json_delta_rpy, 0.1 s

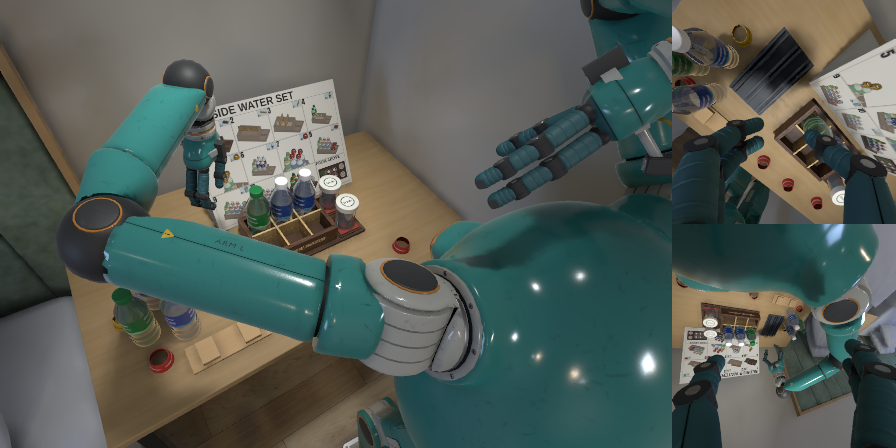R 107 92 525, 33 54 -78, -59 76 28, 126, tips 0 -75 146, 12 74 147, -12 74 147. L 482 379 226, 0 -1 -100, 81 -58 1, 43, tips 0 31 145, 12 -30 146, -12 -30 147. Base. Camera -110 411 775, 58 -32 -75, -39 -92 9

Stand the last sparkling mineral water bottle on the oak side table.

{"left": {"position": {"x": 7.6, "y": -20.5, "z": -1.4}, "grip": 0.35}}
